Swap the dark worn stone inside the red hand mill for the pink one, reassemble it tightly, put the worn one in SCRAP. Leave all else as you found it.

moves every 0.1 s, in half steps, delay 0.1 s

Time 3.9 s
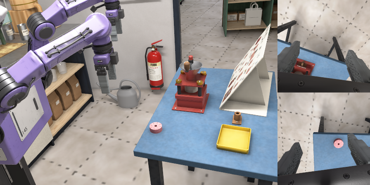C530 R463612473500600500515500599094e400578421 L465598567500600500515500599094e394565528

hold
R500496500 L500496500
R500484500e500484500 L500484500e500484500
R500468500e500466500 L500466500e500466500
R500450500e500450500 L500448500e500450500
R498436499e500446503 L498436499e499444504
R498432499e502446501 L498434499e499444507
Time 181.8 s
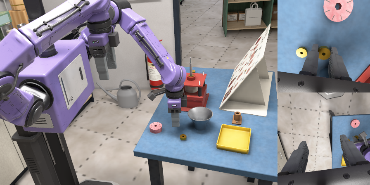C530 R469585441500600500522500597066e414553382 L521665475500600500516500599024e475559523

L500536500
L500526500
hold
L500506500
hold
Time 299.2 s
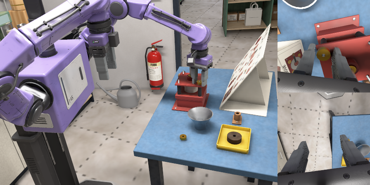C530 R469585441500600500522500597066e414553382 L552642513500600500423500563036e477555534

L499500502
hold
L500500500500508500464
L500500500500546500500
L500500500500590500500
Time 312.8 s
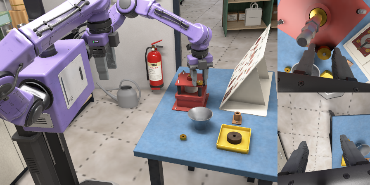C530 R469585441500600500522500597066e414553382 L552642512500600499599500511036e485561556

L499452502500498500500
L499420504500488500500
L499402507500478500500
L502390523500466500500
L503390540502458501500
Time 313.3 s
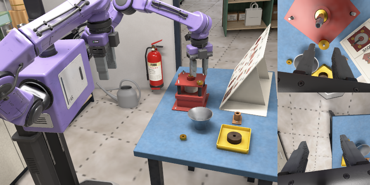C530 R469585441500600500522500597066e414553382 L552629513500600499598500519036e482557556

L505406568502454501500
L508430592502452501500
L511466613500452500500
L511494621500452500500
L510522623500454500500e490502557
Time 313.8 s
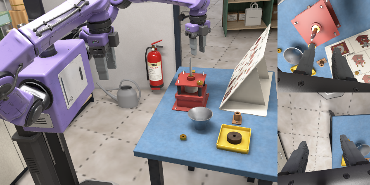C530 R469585441500600500522500597066e414553382 L553612531500600500585500552036e476551560

L510538620502454501500
L509550617502454501500
L511556613502454501500
L510564610500452500500
L510568607500452500500
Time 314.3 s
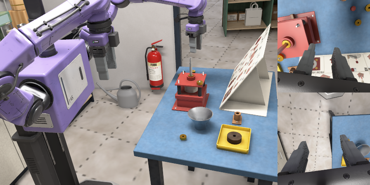C530 R469585441500600500522500597066e414553382 L556621556499600500562501578036e474552571

L510572604500452500500
L508576603501454498500
L508578600501454498500
L508582597503454500500
L508584594500452500500
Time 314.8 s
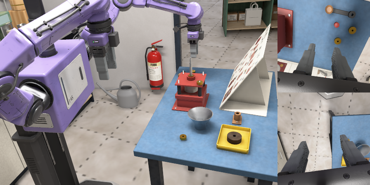C530 R469585441500600500522500597066e414553382 L558638579500600499531501595036e477558578

L509588590500452500500
L509590587500454500500e525558527
L507592580503456500500e526562522
L506584563501460498500
L503572545501468498500
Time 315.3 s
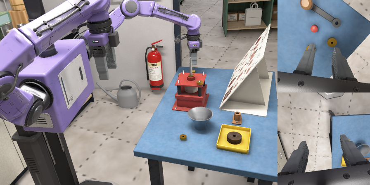C530 R469585441500600500522500597066e414553382 L559657598499600500496500600036e482570584

L503544524501480498500
hold
hold
L498498499500500500500
hold
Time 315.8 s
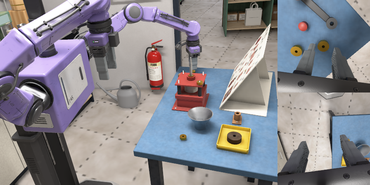C530 R469585441500600500522500597066e414553382 L560665602500600500484500599036e485576585

hold
L501516498
L501532498
L500544500
L500542500
L500530500
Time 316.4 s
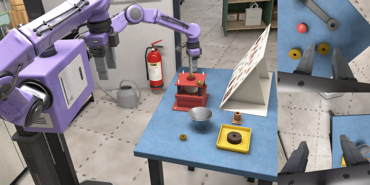C530 R469585441500600500522500597066e414553382 L560669602500600500484500599036e486579584

hold
hold
hold
L500498500500500500464
hold
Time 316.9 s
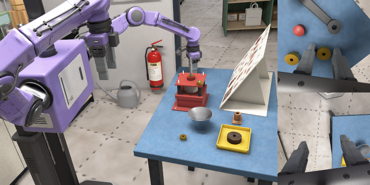C530 R469585441500600500522500597066e414553382 L560673602500600500484500599036e487581584

L500500500
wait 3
L500480500
L500462500
L498444496500490500500
L495438488500480500500
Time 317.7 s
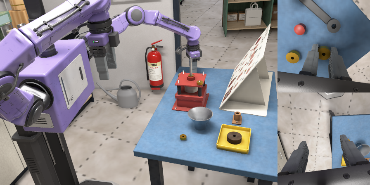C530 R469585441500600500522500597066e414553382 L560670602500600500484500599024e486579584

L491432474500468500500
L486426458500460500500
L482426445499456502500
L476430436499454502500
L474436432499456502500
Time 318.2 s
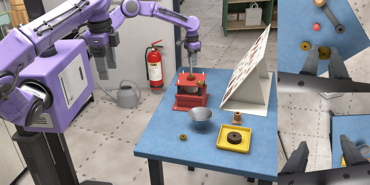C530 R469585441500600500522500597066e414553382 L558656596500600500462500593024e482567581

L472442428499456502500
L474446424499454502500
L472450423502454501500
L470452421502454501500
L472454420500456500500
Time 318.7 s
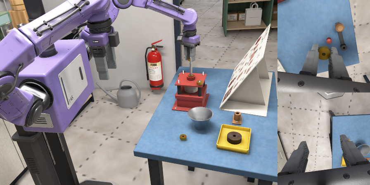C530 R469585441500600500522500597066e414553382 L552643580500600499433501574024e476554571

L470456418499456502500e468460451
L469460417499456502500
L467464416499454502500
L469468414500454500500
L468474411500454500500
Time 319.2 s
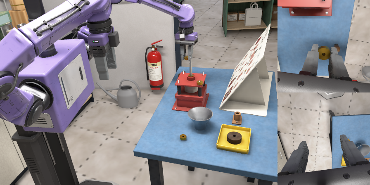C530 R469585441500600500522500597066e414553382 L546634563500600500412500548024e469545559

L470482413500456500500
L472498423499460502500
L476514436499464502500
L484528460499476502500
L491536479500486500500
